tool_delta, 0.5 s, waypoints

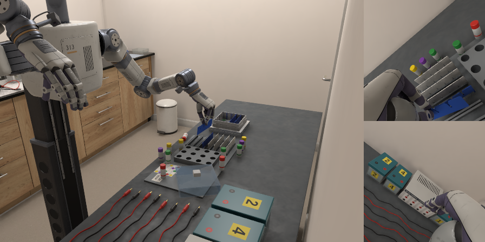R -277 210 651, 0 100 0, 89 0 -45, 96, tips 15 -12 123, 21 106 124, 4 106 125, -13 107 122, -28 104 102. L 99 523 1248, 1 100 0, -89 1 45, 0, tips 15 -40 125, 17 -52 126, 6 -44 70, -10 -40 62, -21 -39 56. Base. Camera 632, -1 38 92, 100 1 0

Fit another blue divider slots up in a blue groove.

R500500500 L374478484506495492500t501491497i501508497m500500496r500500496l500499497 B500500500
